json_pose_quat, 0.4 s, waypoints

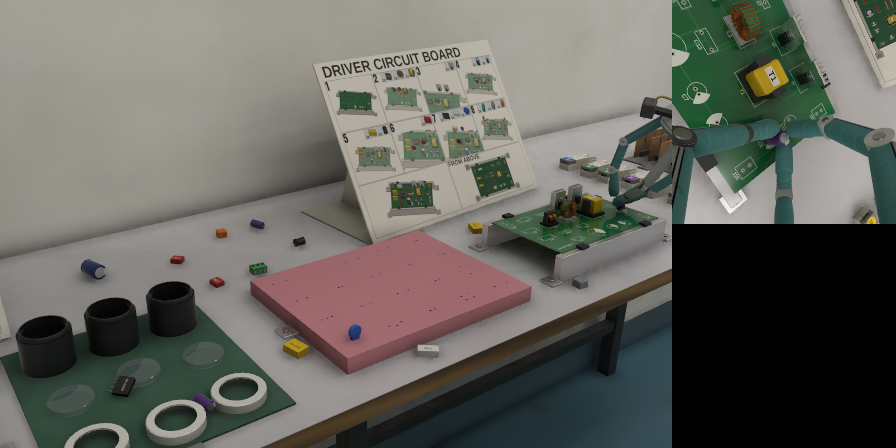R 216 -722 62, 51 -21 -84, 5 -96 27, 10, tips 0 -11 200, 8 5 199, -12 7 199. Base. Camera 81 426 457, 46 -80 -38, -87 -50 0
{"arm": {"position": [0.216, -0.722, 0.062], "rotation": [0.125, 0.956, 0.060, 0.258], "gripper": 0.010, "thumb": [0.000, -0.011, 0.200], "index": [0.008, 0.005, 0.199], "middle": [-0.012, 0.007, 0.199]}, "base": [0.000, 0.000, 0.000]}

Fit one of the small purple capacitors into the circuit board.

{"arm": {"position": [0.217, -0.722, 0.060], "gripper": 0.000, "thumb": [0.000, -0.010, 0.200], "index": [0.007, 0.005, 0.199], "middle": [-0.011, 0.006, 0.199]}}
